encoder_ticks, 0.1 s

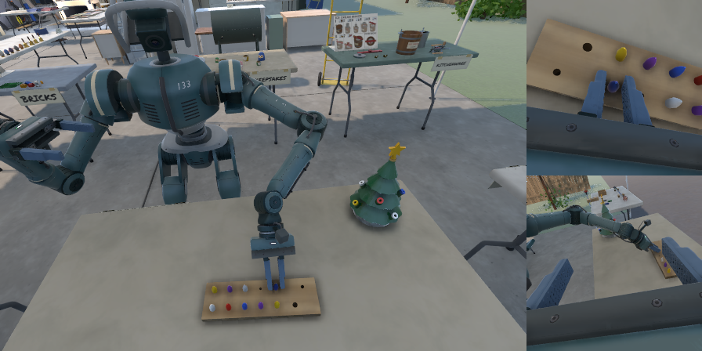R joints 39 29 8 116 -70 88 -25, 401 -155 370, 12 98 -14, 99 -12 3, 110. L joints 70 50 -88 89 -143 45 61, 636 277 36, 72 -2 -70, -1 -100 1, 21. Torso joints 313. Base. Camera 922 237 659, -75 6 -66, 11 99 -4
2496,2379,2136,3369,1248,3050,1765,110,2842,2616,1050,3060,426,2563,2739,21,313,0,0,2048

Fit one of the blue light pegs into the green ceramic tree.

2496,2379,2136,3369,1248,3050,1765,110,2839,2618,1051,3061,424,2558,2742,2,313,0,0,2048
